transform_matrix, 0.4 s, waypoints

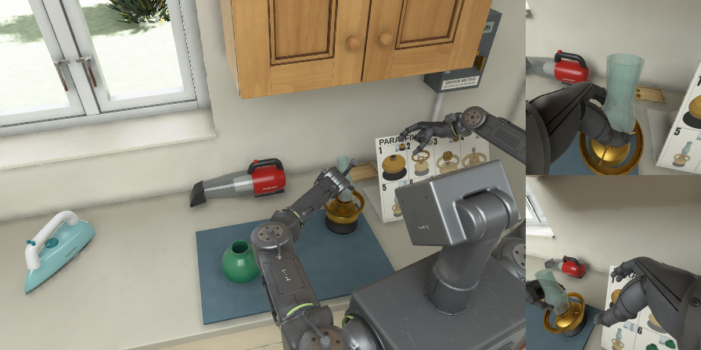R 571 -414 306, 12 69 -71, 98 -18 -1, 67, tips 12 0 104, 20 79 106, 5 79 105, -8 34 55, -18 33 50. L 615 -213 188, 2 -71 -70, -96 -20 17, 54, tips 14 -5 105, 20 -72 105, 5 -72 105, -8 -35 47, -18 -35 43. Base. Camera -164 398 1030, 71 -30 -63, -42 -90 -5
right matrix: 0.133 0.983 0.123 0.571 0.696 -0.181 0.695 -0.414 0.706 -0.007 -0.709 0.306; gripper: 0.067; thumb: 0.012 0.000 0.104; index: 0.020 0.079 0.106; middle: 0.005 0.079 0.105; ring: -0.008 0.034 0.055; little: -0.018 0.033 0.050
left matrix: 0.264 -0.964 0.021 0.615 -0.676 -0.200 -0.710 -0.213 0.689 0.173 -0.704 0.188; gripper: 0.054; thumb: 0.014 -0.005 0.105; index: 0.020 -0.072 0.105; middle: 0.005 -0.072 0.105; ring: -0.008 -0.035 0.047; little: -0.018 -0.035 0.043
base: 0.000 0.000 0.000

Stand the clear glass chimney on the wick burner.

right matrix: 0.135 0.983 0.126 0.571 0.697 -0.185 0.693 -0.413 0.704 -0.006 -0.710 0.306; index: 0.021 0.080 0.106; middle: 0.005 0.080 0.105
left matrix: 0.255 -0.967 0.030 0.618 -0.683 -0.202 -0.702 -0.212 0.684 0.158 -0.712 0.181; gripper: 0.040; thumb: 0.015 -0.031 0.102; index: 0.019 -0.058 0.104; middle: 0.005 -0.060 0.103; ring: -0.009 -0.036 0.047; little: -0.018 -0.034 0.043
